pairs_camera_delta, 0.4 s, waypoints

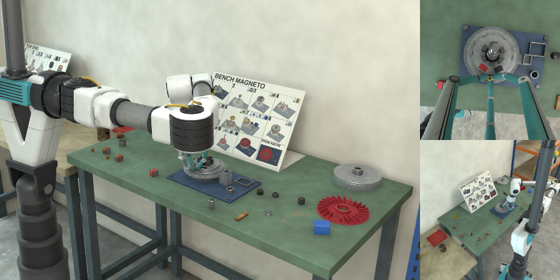R -53 88 1693, 13 84 53, 45 42 -78, 7, tips 0 -10 199, 9 5 199, -7 6 199. Base. Camera 791, 1 -92 -38

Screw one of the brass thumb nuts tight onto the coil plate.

position x=+0 y=+0 z=+0 rotation rx=+8.4 ry=+51.8 rz=+32.7 grip=-7 thumb thumb_x=+0 thumb_y=+11 thumb_z=-4 index index_x=-13 index_y=-5 index_z=-5 middle middle_x=+10 middle_y=-11 middle_z=-5 | base forward=+0 left=+0 turn_left=+0.0
